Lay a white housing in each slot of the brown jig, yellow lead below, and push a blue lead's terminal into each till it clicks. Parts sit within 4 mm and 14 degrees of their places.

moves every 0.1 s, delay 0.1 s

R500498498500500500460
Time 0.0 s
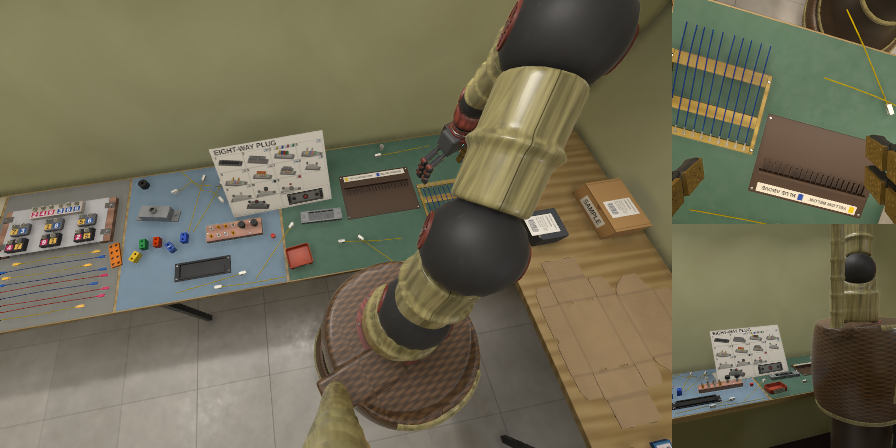C565 R584696384500600500412500453132e556549320

R499492498500498500460
R499482499500495500460
R499468499501490500500
R500455498501486499500
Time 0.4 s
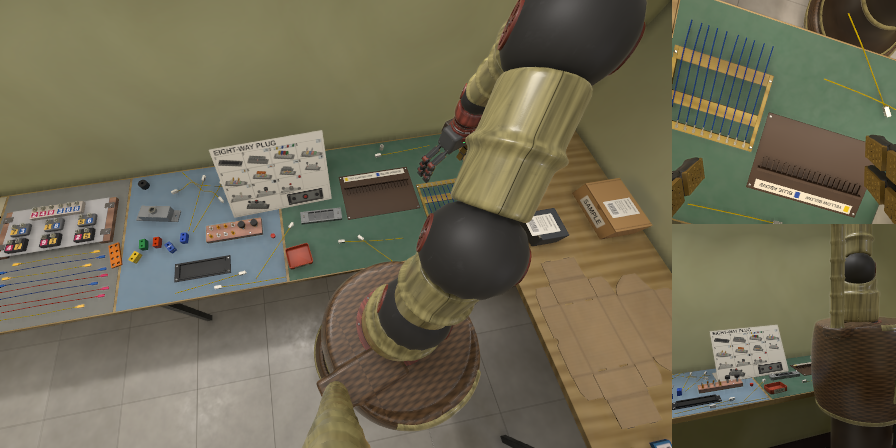C565 R583692384500600500414500449130e555548318

R499447500500483499460
R498446503500481499460
R495454511500480500460
R491464521500480500460
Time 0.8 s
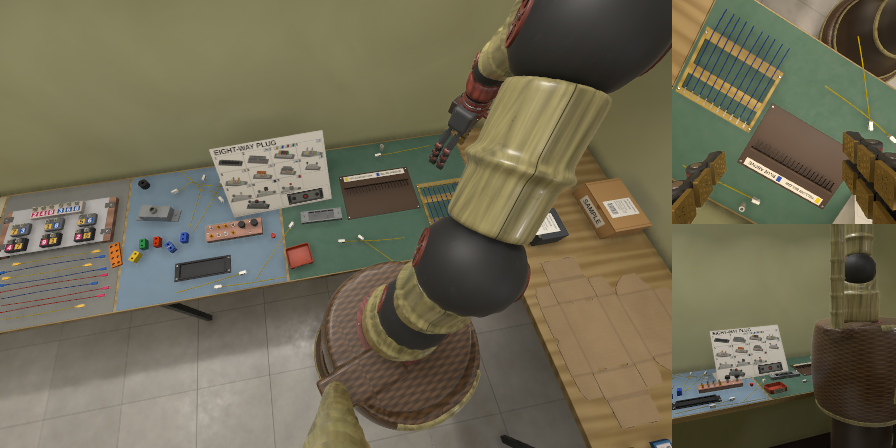C565 R583672386501600501430502429098e551540309

R485478532500480500460
R481490542500480500460
R478498547501481500460
R477501550502481500462
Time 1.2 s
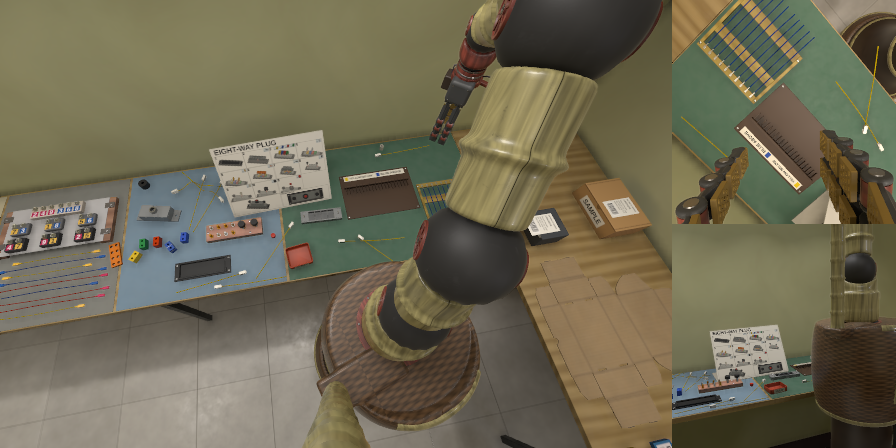C565 R577664401501600501453501412061e549540312

R477502550502481500500
R476502549502481500500
R477502550502481500500
R477502550502481500500
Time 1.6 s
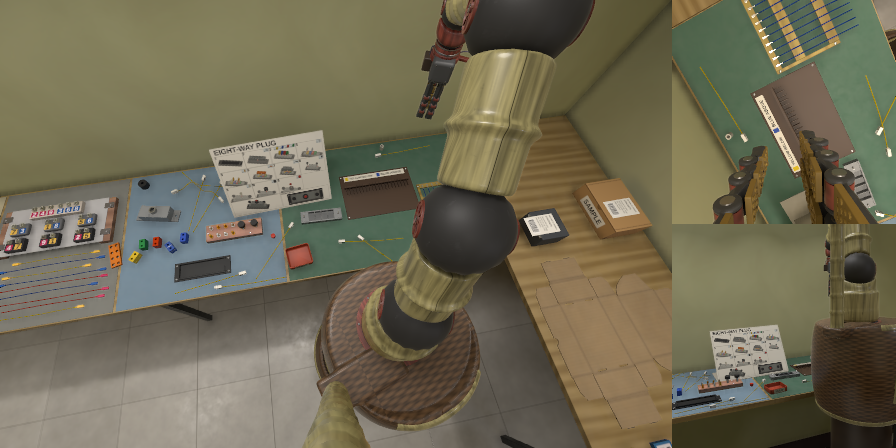C565 R568665422501600502479503402027e548548326

R477504550502481500500
R477503551502481500500
R477503549502482500500
R478502546502483500500
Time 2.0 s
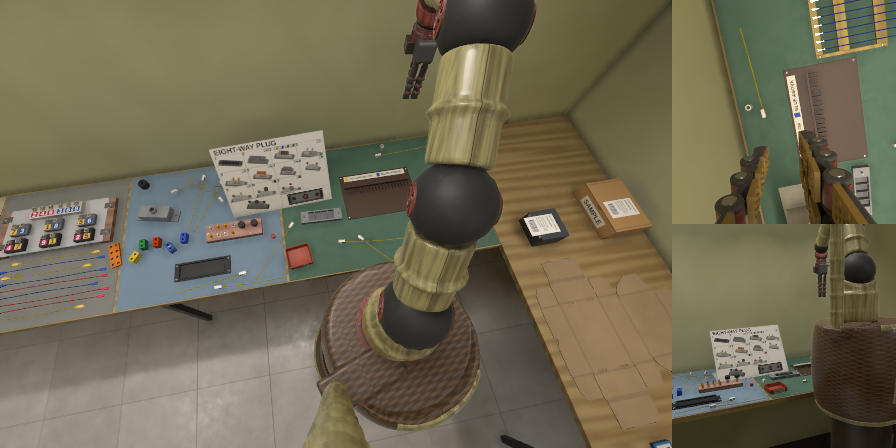C565 R559667443500600503506503400027e545558341

R483502536502486500500
R488500525502490500500
R494499513502494501500
hold
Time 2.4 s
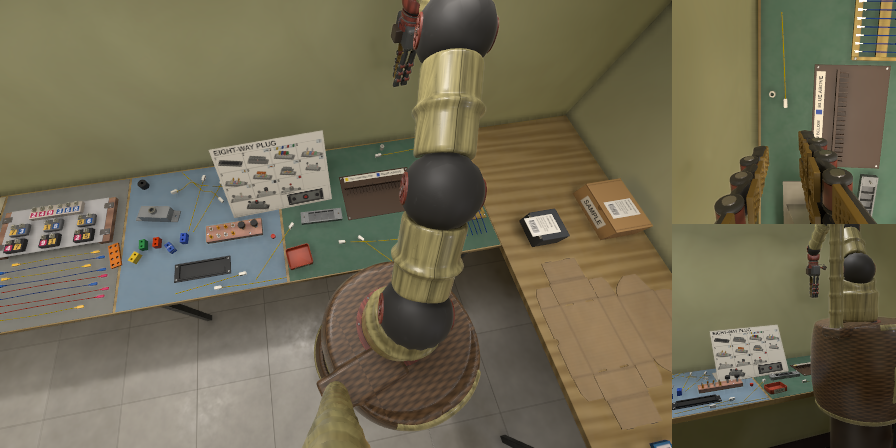C565 R553669457500600504524504403027e543569352

hold
hold
hold
hold
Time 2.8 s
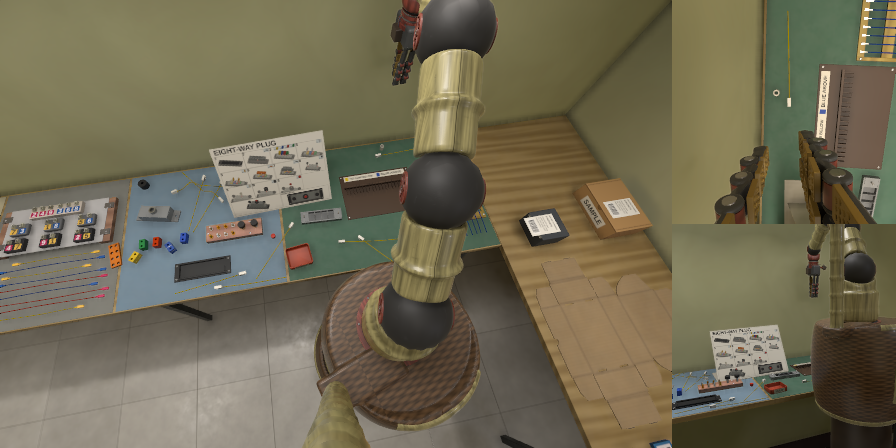C565 R553669458499600505525505403027e543570353

R499498499
R499496498
R499496497
hold
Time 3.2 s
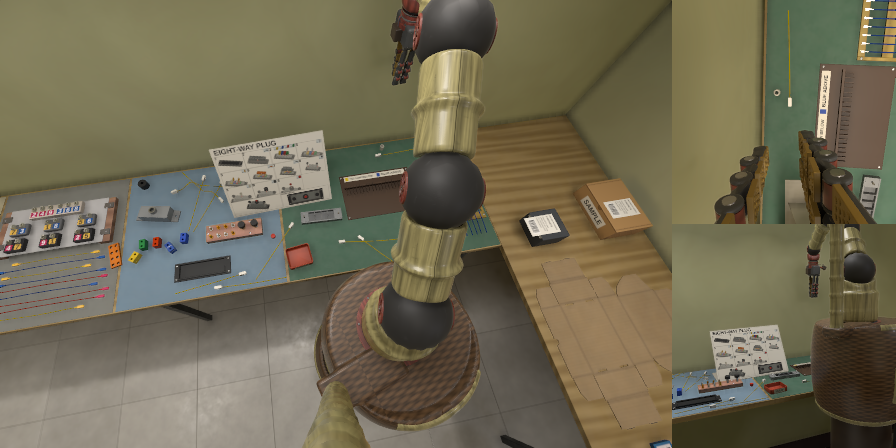C565 R553668458499600505525505403027e543570353

hold
hold
hold
R500500498
R500503498e499511505
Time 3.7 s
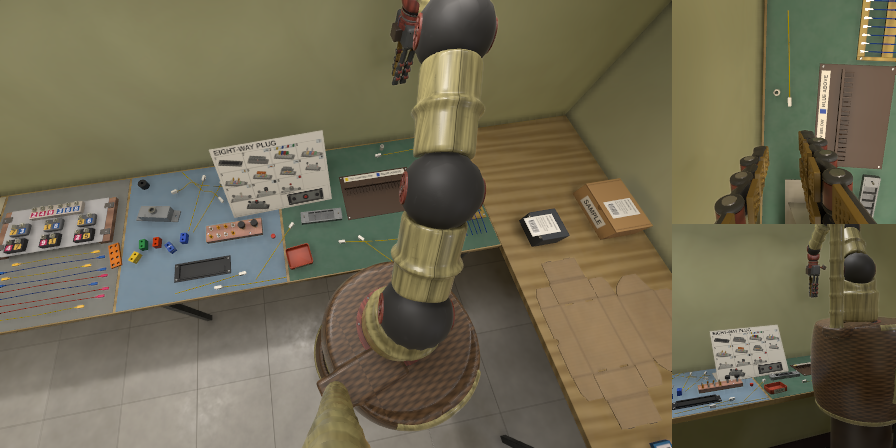C565 R553668458499600505525505403027e543570353

R499508498e499516505
R499512498e499521505
R499514498e499523505
R500517498e499525505
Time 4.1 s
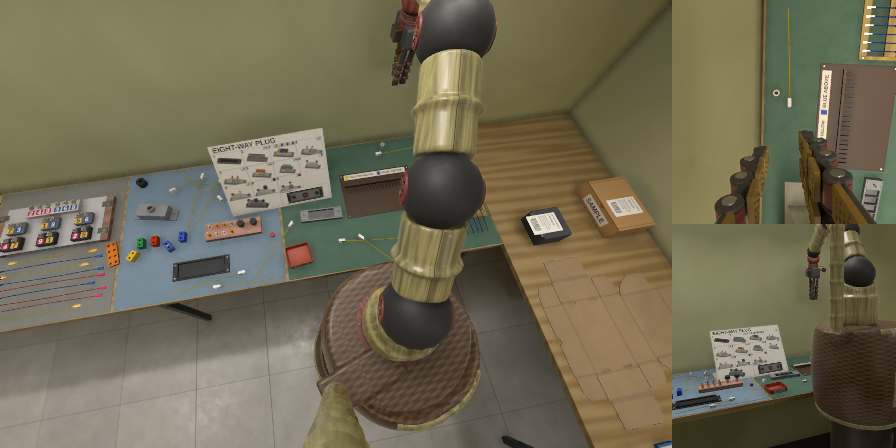C565 R552669458499600505525505403027e543569353

R500520498e499526506
R500521498e499527506
R499521498e499527506
R499519498e499526505
